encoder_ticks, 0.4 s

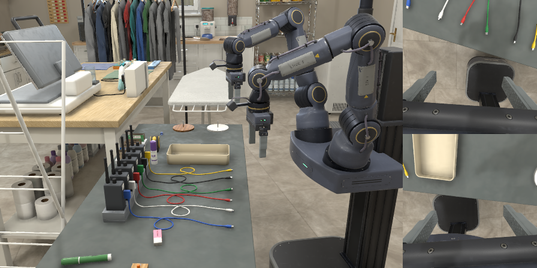R joints -12 13 5 100 -21 75 24, 410 -174 1024, 0 0 -100, 0 -100 0, 110. L joints -4 15 1 102 -22 66 14, 426 237 974, 0 0 -100, 0 -100 0, 110. Torso joints 463. Base. Camera 752 1331 1426, -13 -93 -34, -99 14 -2
1908,2196,2107,3181,1809,2899,2325,110,2003,2220,2059,3208,1796,2804,2213,110,463,0,0,2048

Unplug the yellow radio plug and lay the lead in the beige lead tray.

1908,2195,2107,3182,1809,2899,2324,110,2003,2219,2060,3208,1796,2804,2213,110,463,36,117,1990
